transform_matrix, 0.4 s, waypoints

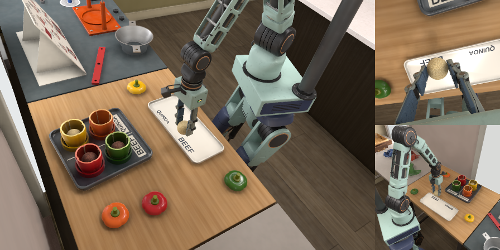R 362 159 97, -1 0 -100, 39 -92 0, 47. Base. Camera 617 839 872, -25 -64 -73, -96 23 12
matrix: 0.920 0.391 -0.005 0.362 0.391 -0.920 0.002 0.159 -0.004 -0.004 -1.000 0.097; gripper: 0.047
base: 0.000 0.000 0.000

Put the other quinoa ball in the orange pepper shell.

matrix: 0.949 0.314 -0.001 0.502 0.314 -0.949 -0.004 0.115 -0.003 0.004 -1.000 0.132; gripper: 0.046
